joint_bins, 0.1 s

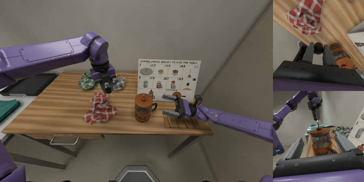R joints 132 75 21 121 52 -63 60, 428 -153 1009, 17 97 18, 98 -17 0, 94. L joints 137 37 63 99 91 109 49, 470 147 1077, 0 1 -100, 52 -86 0, 29. Torso joints 684. Base. Head 0 45. Camera 131 0 1403, 71 0 -71, 0 -100 0

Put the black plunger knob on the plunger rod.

128 128 128 128 128 128 128 255 127 117 133 121 131 129 133 51 128 128 128 128 128 128
